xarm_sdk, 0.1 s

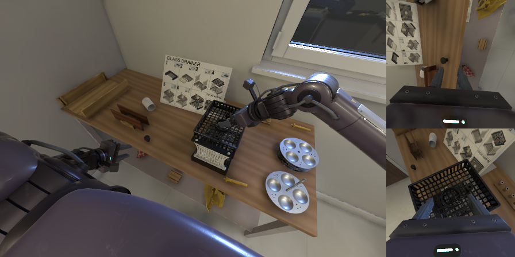R 540 80 247, 24 57 -78, 92 -40 0, 86. L 284 440 115, 71 0 -71, -71 0 -71, 34. Base. Head 27 50. Camera 123 37 666, 57 28 -77, 45 -89 0
right.set_servo_cartesian([540.3, 80.4, 246.7, -179.7, -38.5, 66.5])
right.set_gripper_position(667)
left.set_servo_cartesian([283.9, 439.5, 115.0, -135.0, 0.0, -90.1])
left.set_gripper_position(261)
base.move(0.0, 0.0, 0.0)
head.move(26.6, 50.4)

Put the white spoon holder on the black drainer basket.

right.set_servo_cartesian([539.8, 80.2, 251.4, -179.7, -38.6, 66.5])
left.set_servo_cartesian([285.0, 440.4, 119.1, -135.0, 0.6, -90.1])
